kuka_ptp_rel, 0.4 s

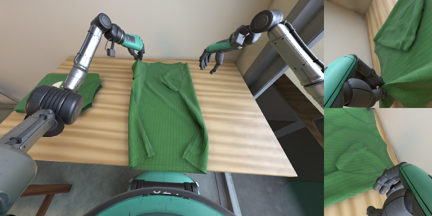R joints 67 44 -42 92 73 -77 -11, 590 -181 947, -1 -1 -100, 70 71 -1, 31, tips 15 24 124, 21 70 125, 4 70 125, -13 70 122, -28 73 109. L joints 69 19 -26 58 62 -74 -76, 717 164 922, 43 5 -90, -18 98 -3, 0, tips 17 -40 125, 22 -54 127, 4 -46 125, -13 -47 122, -28 -49 109. Torso joints 214. Base. Head 3 46. Camera 148 4 1252, 57 4 -82, 5 -100 -1

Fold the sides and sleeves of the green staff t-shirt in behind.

R: GRIP(31.3)
L: PTP_REL {A1 1.77, A2 -3.55, A3 -3.03, A4 -0.08, A5 -3.21, A6 0.42, A7 2.78}
